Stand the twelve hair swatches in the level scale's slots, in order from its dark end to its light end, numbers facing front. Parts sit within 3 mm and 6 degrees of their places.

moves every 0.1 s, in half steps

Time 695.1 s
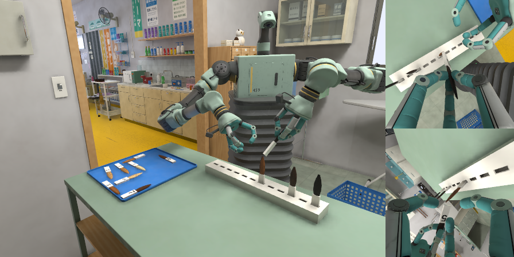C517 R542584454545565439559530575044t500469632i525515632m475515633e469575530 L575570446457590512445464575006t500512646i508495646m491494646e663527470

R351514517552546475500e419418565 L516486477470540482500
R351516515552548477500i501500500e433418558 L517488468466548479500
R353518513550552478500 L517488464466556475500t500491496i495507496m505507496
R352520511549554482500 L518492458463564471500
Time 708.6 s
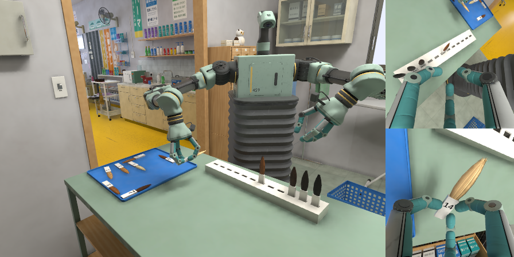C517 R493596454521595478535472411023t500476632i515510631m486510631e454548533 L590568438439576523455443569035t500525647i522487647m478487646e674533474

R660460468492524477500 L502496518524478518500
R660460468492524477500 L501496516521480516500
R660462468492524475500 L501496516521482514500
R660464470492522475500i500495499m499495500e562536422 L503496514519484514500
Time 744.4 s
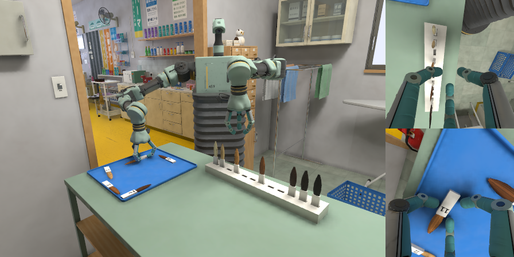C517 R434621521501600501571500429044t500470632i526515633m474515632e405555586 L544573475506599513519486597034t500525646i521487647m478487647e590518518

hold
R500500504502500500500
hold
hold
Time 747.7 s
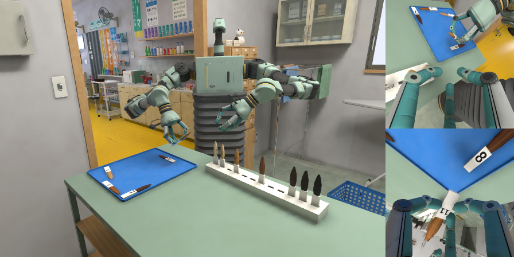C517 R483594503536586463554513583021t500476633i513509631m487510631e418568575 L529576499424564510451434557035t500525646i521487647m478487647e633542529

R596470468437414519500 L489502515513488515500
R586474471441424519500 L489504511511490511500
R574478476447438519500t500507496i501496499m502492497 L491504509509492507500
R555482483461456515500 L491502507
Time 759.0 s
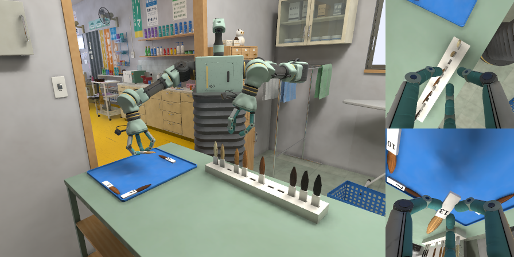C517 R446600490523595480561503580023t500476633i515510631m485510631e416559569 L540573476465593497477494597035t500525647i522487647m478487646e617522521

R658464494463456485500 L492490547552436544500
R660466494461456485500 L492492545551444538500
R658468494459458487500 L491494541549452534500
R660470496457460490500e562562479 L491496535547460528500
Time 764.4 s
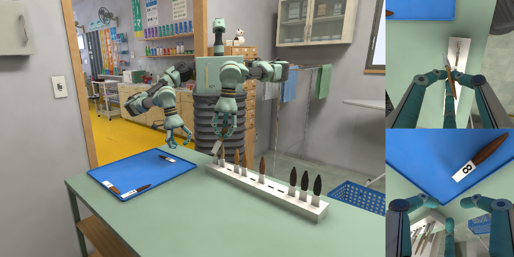C517 R479603508516598485556504583044t500470633i526515632m474515632e421563565 L528577473493599490531511595008t500510647i510494646m489494646e593520518

R447560539532540525500 L510518481476584432500
R455558532526534522500 L515532485484576433500
R468554525517526517500 L518552494491560445500
R479552518511518513500 L520564504497540460500
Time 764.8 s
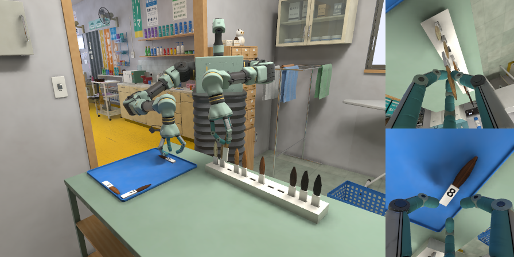C517 R470613514502600498571500571044t500470633i526515632m474515632e420561565 L531584470523595478570500572008t500510647i510494646m489494646e579521519

R491542511507510507500 L519558510498522478500
R499528506 L515544511
R502514504 L511522509
R502504502
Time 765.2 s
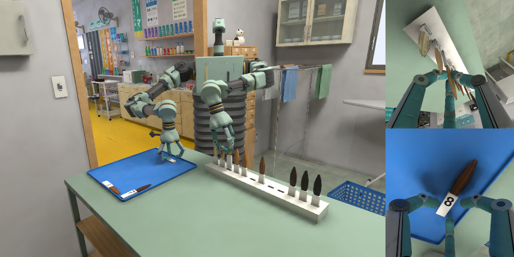C517 R469619515500600500573500568044t500470633i526515632m474515632e421564566 L533591471528593476574495567008t500510647i510494646m489494646e578527520

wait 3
L502498502
Li495507496
hold
R504496502
hold
hold
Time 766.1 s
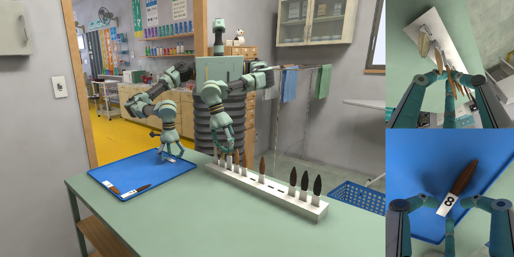C517 R470619514500600500573500569044t500470633i526515632m474515632e421564566 L533591471528593476574495567008t500510647i511494646m489494646e578527519

hold
hold
L502498502496500500500
R504500504 L502500502492500501500
L504504502
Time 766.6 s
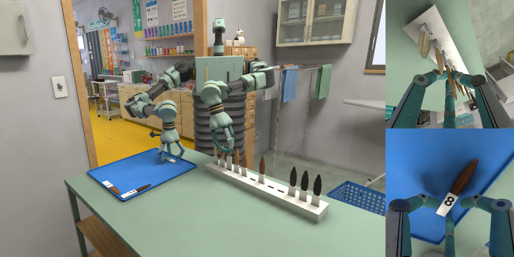C517 R470619515500600500573500569044t500470633i526515632m474515632e421564565 L533591471527593474574497567008t500510647i511494646m489494646e579527519

R506502503 L504508502
R504502502 L504510502t500491495m505506496
R504504502 L502512502
R502504502 L502512504
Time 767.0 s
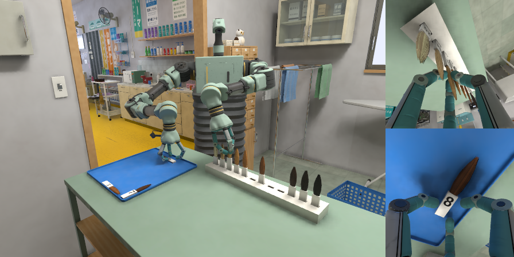C517 R470620515500600500573500569044t500470633i526515632m474515632e422564566 L533594471527592473574498567008t500511646i511494646m489494646e579528519

R502504502 L502512504
R502504502498500500500 L502512504
R502506502498500498500 L502512504
R502506502 L502512504
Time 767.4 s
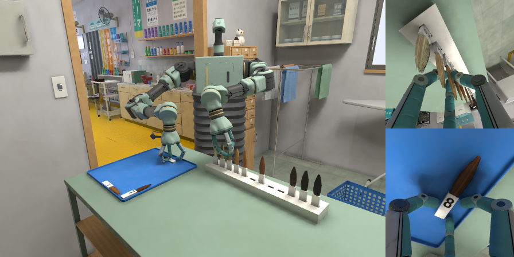C517 R470621515501600499573500569044t500470633i526515632m474515632e422565566 L533596471527592473574498567008t500511646i511494646m489494646e579530520

R502506502 L502510502i496508497m504506497
L502506502
R502500502498500500500
hold
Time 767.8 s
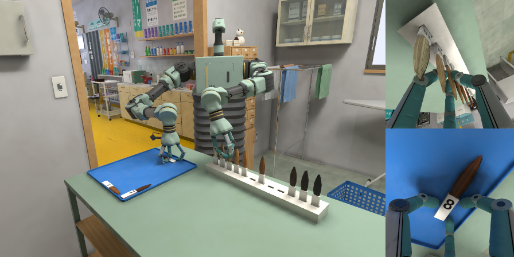C517 R470622514501600499573500569044t500470633i526515632m474515632e422566567 L533598471527592473574498567008t500511646i511494646m489494646e578531520

hold
Ri500500501
hold
hold
Ri501500501 L504498504
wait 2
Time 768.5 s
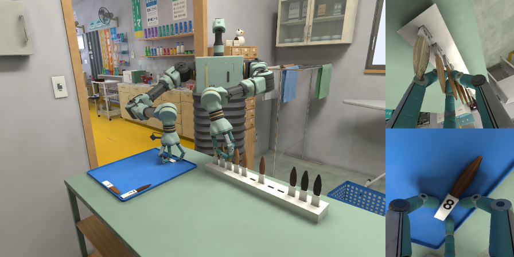C517 R470622515501600498573500569043t500470633i525515632m474515632e422566567 L533598471527592473574498567008t500511646i511494646m489494646e579531520

L504498502
hold
hold
R500500502t500506500i496498500m504498500 Lt500495498i498504499m502503499
R500502502 Lt500499500i499500500m501500500
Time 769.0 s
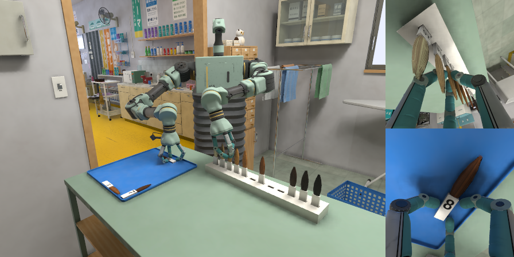C517 R470622515501600498573500569039t500473633i524514632m476514632e422566567 L533598471527592473574498567009t500511647i511494646m489494646e579531520

Rt500505500i496498500m504497500 Lt500502500i501499500m499499500
Rt500504500i496498500m504497500 Lt500503500i503499500m498499500
Ri497498501m504497500 L502498502t500504500i504499500m496499500
Rt500498500i497498501m504498500 L502494502t500509500i508496500m493496500
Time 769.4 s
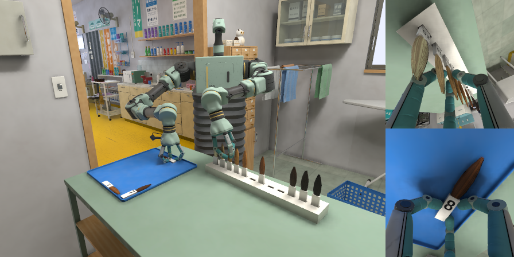C517 R470622514501600498573501569031t500477633i520512632m480512633e422566567 L533598471527592473574498567015t500515647i514492646m486492646e579531520

Ri497497501m499500500 L502482504t500511499i509495500m492495500
Ri496497500 L502468504498498502500
Ri496497500 L503450506499492506500t500504500
Rt500501500i501500500m501500500 L505438508497484514500
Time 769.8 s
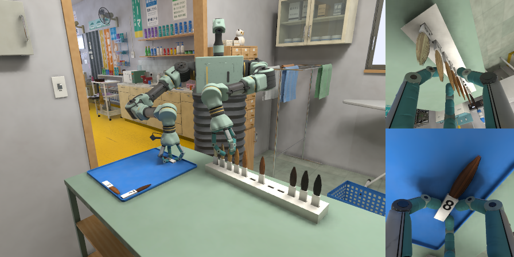C517 R470622515501600498573500569030t500474632i517510632m479512632e422566567 L533593471526593473572500569033t500525646i521488646m479488646e580529519

R502496502t500503499i499499499m504498498 L507432515496472526500
R504488502t500505498i497498498m507496497e504502498 L512430521493458539500
R506466501500504498500t500506498i494496497m507495496e499490492 L515432529496442551500
R510442499500508496500m505496498e497476484 L515434533499430560500
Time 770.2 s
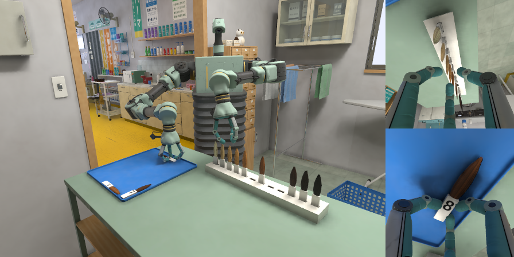C517 R470620514502600498574500568024t500476632i515510631m485510630e422566567 L534581475511596475550517585034t500525647i522488646m479488646e591521518

R519416488497526492500t500506498i495495497 L515440537506420568500
R534402477497546484500t500507497 L515446539512414571500
R549400464498568476500m501497500 L515452539522410572500
R562406455501584470500i497494497 L515456539530410574500
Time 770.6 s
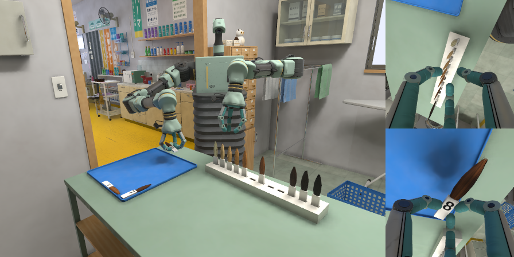C517 R476604510511599495589493544023t500476632i514510631m486510631e420558562 L535573481481596480493519598034t500525647i522488646m479488646e610517520

R570416450505594463500 L515462539540412571500
R574424447509598461500 L515464539546414570500
R574434447515598459500e527488466 L513468539554418566500
R574438447518598456500e531494465 L511472537560424563500
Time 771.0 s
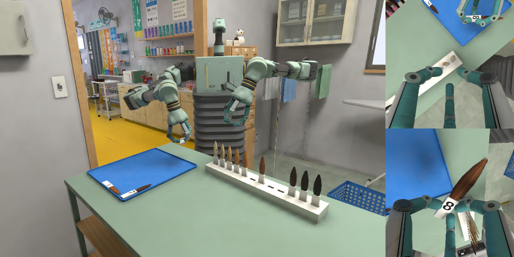C517 R489592500529595490595470488023t500476632i514510631m486510631e423552556 L537567488450586488445480581034t500525647i522488646m479488646e627521525

R574442446524598454500i498493498m500496499 L509474533561432557500
R574446446528596453500 L507480532563440551500
R574450446532592451500 L504484526558450543500
R572452448534588451500 L502488522551460536500
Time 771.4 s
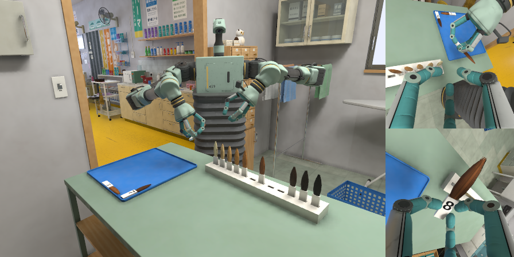C517 R503583490547587484561455435022t500476632i514510632m486510631e428551550 L537563493430571495435438544034t500525647i522488646m479488646e639527530

R566460452534578455500 L497492516543470528500
R555466461533564461500i498493497m499496500 L493498513534478523500
R540476472524546472500 L491500507523486514500
R525482484516530481500 L488504501513492509500
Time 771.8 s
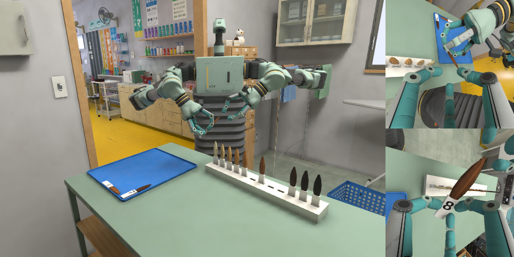C517 R512577483558579480523460411023t500476632i514510632m486510632e433551547 L536563494422562498439424522034t500525647i522488646m479488646e642532532

R511490493t500506497i496496496m503497496
hold
R500498502500500498500
Ri497495497m501497499
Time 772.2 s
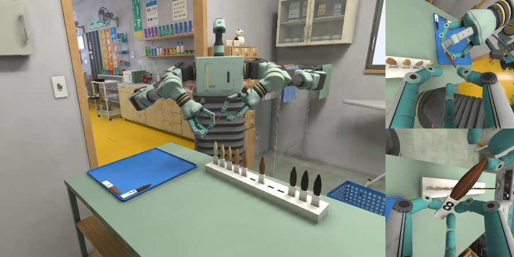C517 R513577483560577479518461410021t500476632i513510631m488510630e434551546 L535563494421561498440423521034t500525647i522488646m479488646e641533532

hold
hold
hold
L498498504
hold
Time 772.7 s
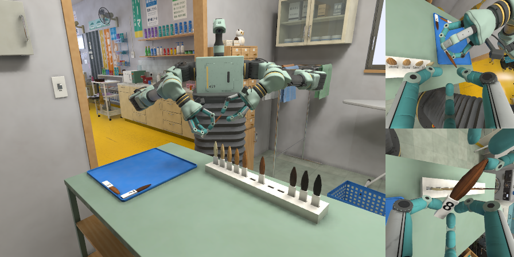C517 R513577483560577479518461410021t500476632i513510631m488510630e434552546 L535563494421561498440423521034t500525647i522488646m479488646e641533532

hold
L498498502
Ri498494498m499496500
hold
hold
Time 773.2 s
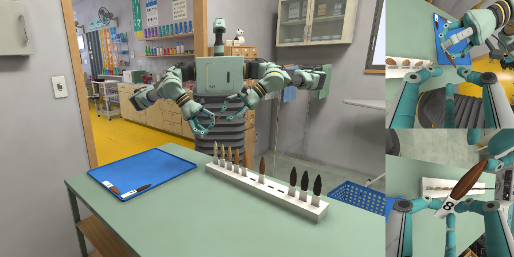C517 R513577483560577479519461410022t500476632i513510631m487510631e434552546 L535563494421561498440423521034t500525647i522488646m479488646e641533532

B502502501
B509507505
R500498502 B519515509
B529522514
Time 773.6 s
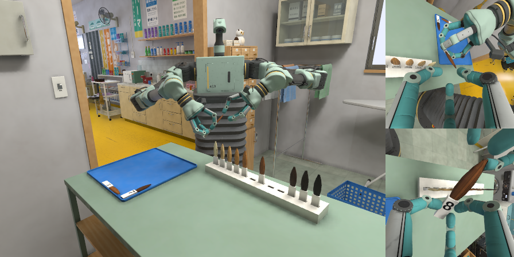C517 R516576480561577479519461410022t500476632i513510631m487510631e437552541 L538563492421562497439423521034t500525647i522488646m479488646e645533529

L511502491 B537529518
B543534522
B546537523
B546537523
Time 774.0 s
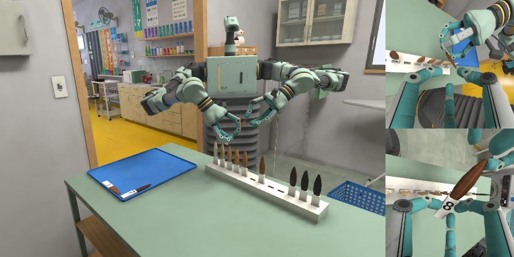C517 R539577459561577484525461411022t500476632i513510631m487510631e455552518 L559564472421561493439423516034t500525647i522488646m479488646e662533518

B544536522
B540532520
B534527517
B526520513
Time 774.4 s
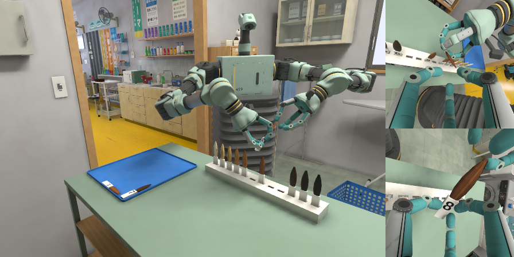C517 R561577442562577487530461413022t500476632i513510631m487510631e473552496 L581563456422561488438423513034t500525647i522488646m479488646e681533508

B517513509
hold
hold
hold
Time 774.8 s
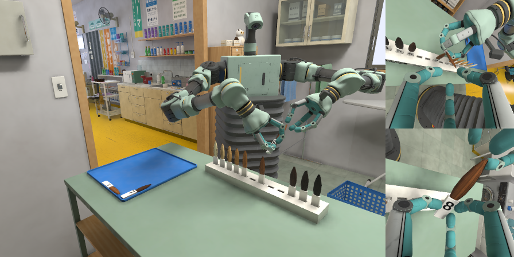C517 R567577438562577488532461413022t500476632i513510631m487510631e478552490 L587563452422561487438423512034t500525647i522488646m479488646e686532506

Rt500507496i499493497m499496500
hold
hold
hold
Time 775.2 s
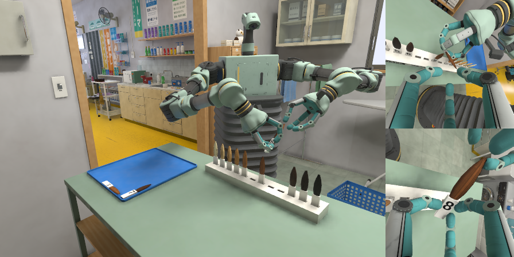C517 R566577438562577488531461413022t500476632i514510631m487510631e479552490 L586563453422561487438423512034t500525647i522488646m479488646e686533506

Rt500506497i496496497m502497497
hold
hold
hold
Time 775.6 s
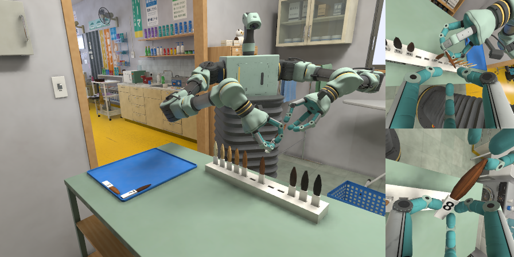C517 R566577439562577488531461413021t500476632i513510631m487510630e478552490 L586563453422561487438423512034t500525647i522488646m479488646e686533506

hold
L498498500t500499500
L490492501507496493500t500495500i496502501m503502501
L478490498513492487500t500495500
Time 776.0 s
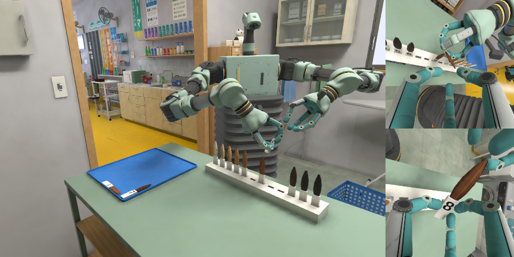C517 R566577438562577488531461413021t500476632i513510631m488510630e478552490 L586563453422562487437423511032t500523647i521488646m479488646e685532505

L461498489517490483500t500495500i496502500m504502500
L450514478515490485500t500495500i495503500m505503500
Ri498494497m500497499 L447528472509494489500t500495500i495503500m505503500
L453532472t500495500i495503500m505503500
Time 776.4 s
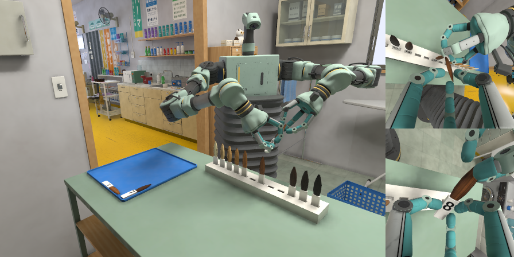C517 R566577439562577488531461413021t500476632i513510631m488510630e478552490 L578565449429569489430428501020t500517647i516491647m484491647e677527499

L470526480t500495500i495503500m505503500
L485514491t500495500i494503500m505503500
Lt500495500i495503500m505503500
Lt500500499i499501499m505503499
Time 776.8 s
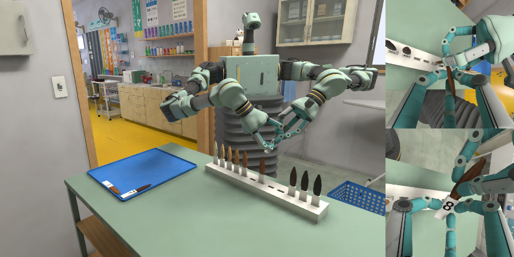C517 R566577438562577488531461413021t500476632i513510631m487510630e478552490 L575569446429570489430429501009t500512647i511493648m489494648e672529496

Lt500496498i496503497m504503497
Lt500493496i491506495m508505495
Lt500490496i489507494m509506494
Rt500505498i498496498m500497500
Rt500502499i499498499m500499500 Lt500492496i493507495
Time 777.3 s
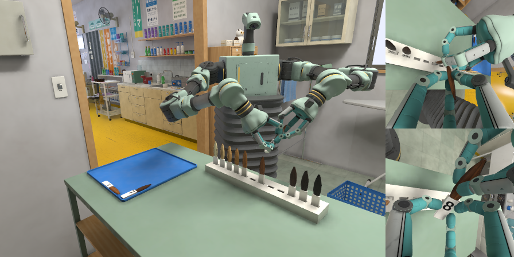C517 R566577438562577488531461413021t500476632i513510631m487510630e478552490 L575569446429570489430429501005t500511647i508494646m491494646e672529496

Rt500499500i501500500m499500500 Lt500492496
Rt500498500i502501500m498501500 Lm507506495
R498496504t500497500i503502500m497502500
R492490505t500496500i504502500m496503500 L502496504
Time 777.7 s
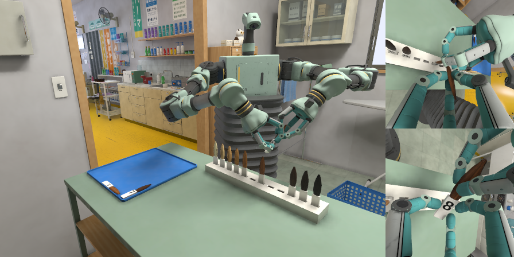C517 R566577439562577488531461413025t500474633i514512631m486511630e478552490 L575569446429570489430429501005t500511647i508494646m492494646e672529496

R480486504t500493500i510504501m490505501 L502494504
R458484504498498504500t500497500i510503501m490504502 L504488506494506495500i495508496m506507496
R432490504499498508500i508502501 L507484507485512489500
R398500505497496514500 L504484506472524480500
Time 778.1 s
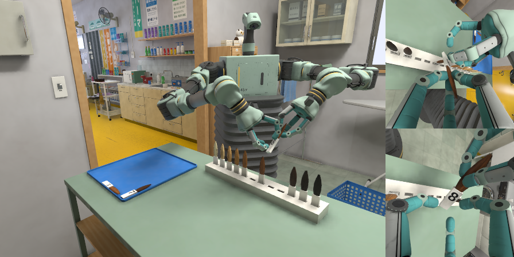C517 R560575439561578488533461414042t500469633i524515632m476515632e474549492 L575568447431571489428431505005t500512647i508494646m492495646e672527496

R374512503498494518500t500501500m498500501 L498488502461536471500
R354522503496492520500 L490494497452552460500
R345530499496492522500 L485496491446564452500
R339536500496492524500 L483502487443574445500
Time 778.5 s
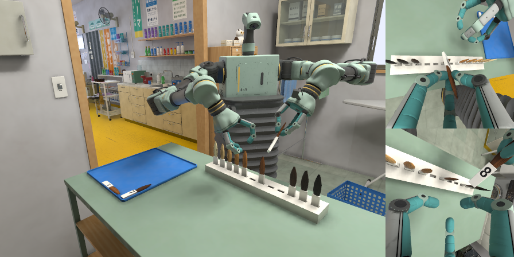C517 R536579439552584488540463416043t500470633i525515632m474515632e462546499 L575567446443581486422453541005t500512647i508494646m492495646e667522493

R339538500496492524500 L481502486443582441500
R341540500496492524500 L479506486449588438500
R343542499496492524500 L479508486454592436500
R345544499498490526500 L479512484462596435500t500490495i496508496m505506496
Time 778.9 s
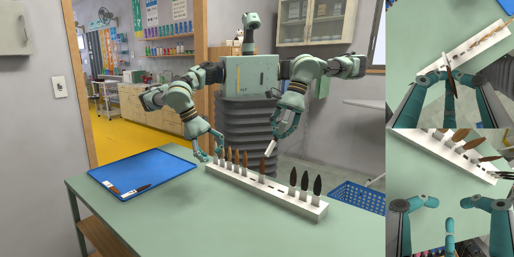C517 R508586438541591489549468419043t500470633i525515632m474515633e453544507 L571569443467593482446498584005t500512647i508494646m492495646e653516488

R345544499498490526500 L478514482470598432500
R345546499498490526500 L476520482478598432500
R345548499498492524500 L477522484486598431500
R347550499498492524500 L477530484494598432500
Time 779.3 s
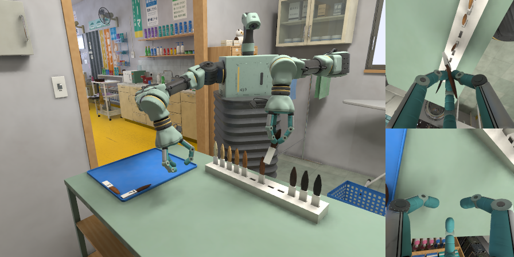C517 R481595437528596490558475422043t500470633i525515632m474515633e449544513 L568572439495598479506522597005t500512647i508495646m492495646e634513485

R349552499500490524500 L477534484500596434500
R357556500500490524500 L479544486505588439500
R367558499500490522500 L483552487510576447500m504507497
R392560499500494520500 L489560491509556459500
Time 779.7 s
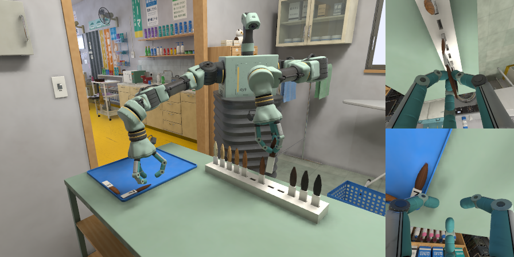C517 R454605437515598491565483426043t500470633i525515632m474515633e449546513 L565580436519595477561507579005t500512647i508495646m492495646e615518485

R418558501499494516500 L494566497508538473500
R452548502 L498554500503520486500
R476536502499498506500 L502540504
R492518503
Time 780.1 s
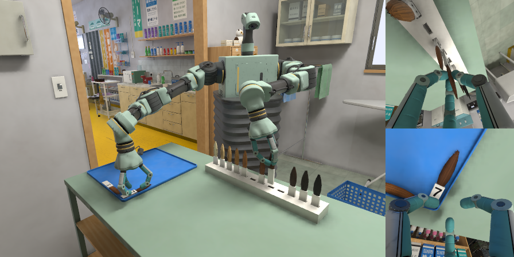C517 R443615436509599492568488428043t500470633i525515632m474515633e452549511 L564590435528593476574495567006t500512647i508495646m491495646e607526487

R500506504
L502498504
L502498504
hold
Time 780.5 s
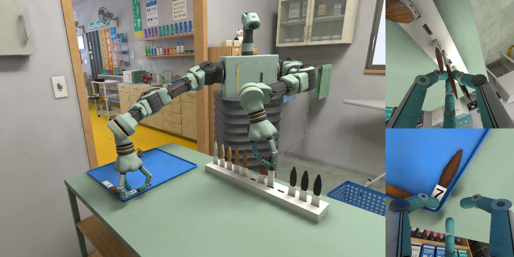C517 R442616436508599491568488428043t500470633i525515632m474515633e452549511 L564591435527593476574496567006t500512647i508495646m491495646e607526487

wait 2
R506494501 L504496504i497507497
hold
R506494503 L506496503
L504496504
